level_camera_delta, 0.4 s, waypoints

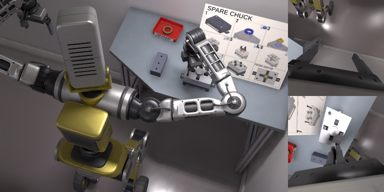R 172 1275 821, 0 100 0, 24 0 -97, 4. L -476 1174 961, 0 100 0, -95 0 31, 110. Base. Camera 1408, -2 88 47, 100 2 0

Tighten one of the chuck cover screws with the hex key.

R500499498500541501496 L500500500 B500500500
